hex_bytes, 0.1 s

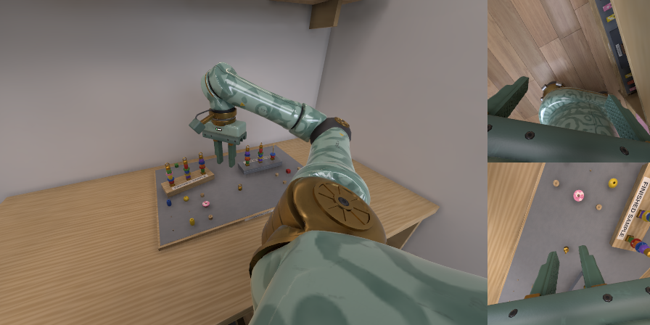R -52 282 467, 0 100 2, -89 -1 45, 30. L -301 704 -154, 0 100 0, 28 0 96, 110. Base. Head -74 32. Camera 1285, 0 53 85, 100 0 0

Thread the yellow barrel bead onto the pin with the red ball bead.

91383A7FF800800800BAF800800800800800800000800800800800800
